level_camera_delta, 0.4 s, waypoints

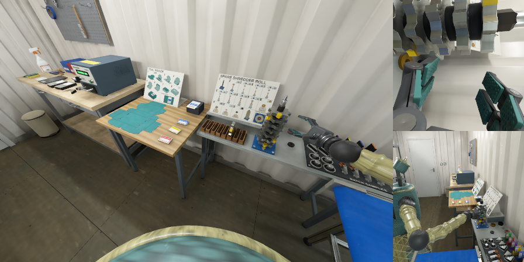R 552 431 563, -10 18 98, 33 -92 20, 70. Base. Camera 615, 0 64 76, 100 0 0

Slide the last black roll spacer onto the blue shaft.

R540550570475496537507 B500500500
